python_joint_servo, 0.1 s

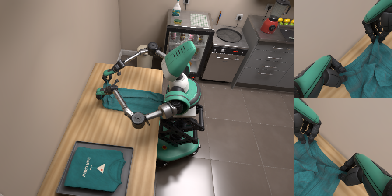R joints 115 36 -104 86 67 -45 50, 696 -82 111, 16 9 -98, 95 26 18, 0, tips 14 38 125, 22 51 126, 3 53 126, -12 47 122, -28 49 109. L joints 95 37 -76 88 55 -59 42, 689 92 106, 14 -9 -99, -96 23 -16, 0, tips 14 -39 125, 21 -52 126, 3 -54 126, -12 -48 122, -28 -50 110. Torso joints 151. Base. Camera 209 1143 1364, 6 -66 -75, -99 -15 5
right.servo_j([2.010, 0.621, -1.816, 1.500, 1.174, -0.780, 0.866])
right.gripper.move(0.000)
right.move_thumb(0.014, 0.038, 0.125)
right.move_index(0.022, 0.051, 0.126)
right.move_middle(0.003, 0.053, 0.126)
right.move_ring(-0.012, 0.047, 0.122)
right.move_little(-0.028, 0.049, 0.109)
left.servo_j([1.651, 0.650, -1.330, 1.532, 0.961, -1.024, 0.740])
left.gripper.move(0.000)
left.move_thumb(0.014, -0.039, 0.125)
left.move_index(0.021, -0.052, 0.126)
left.move_middle(0.003, -0.054, 0.126)
left.move_ring(-0.012, -0.048, 0.122)
left.move_little(-0.028, -0.050, 0.110)
torso.move(0.151)
base.move(0.000, 0.000, 0.000)

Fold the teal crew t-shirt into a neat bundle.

right.servo_j([2.046, 0.698, -1.800, 1.644, 1.099, -0.811, 0.956])
right.move_thumb(0.020, 0.075, 0.104)
right.move_index(0.018, 0.028, 0.115)
right.move_middle(0.005, 0.041, 0.120)
left.servo_j([1.657, 0.714, -1.311, 1.667, 0.922, -1.061, 0.805])
left.move_thumb(0.020, -0.077, 0.105)
left.move_index(0.019, -0.030, 0.115)
left.move_middle(0.005, -0.043, 0.120)
left.move_ring(-0.012, -0.047, 0.121)
left.move_little(-0.028, -0.049, 0.110)
